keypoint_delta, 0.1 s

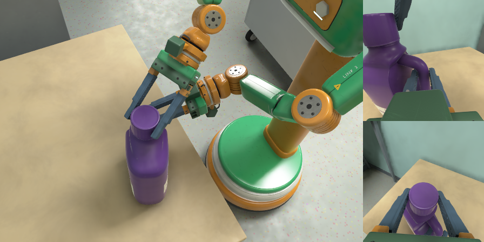R -41 561 332, -50 58 -65, -79 1 62, 57. L -45 656 403, -91 24 -33, -34 -1 94, 24. Camera 834, 5 85 52, 100 -6 0

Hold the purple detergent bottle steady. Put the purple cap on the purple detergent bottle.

R522500477429500542479498560 L499500499508502481491502526
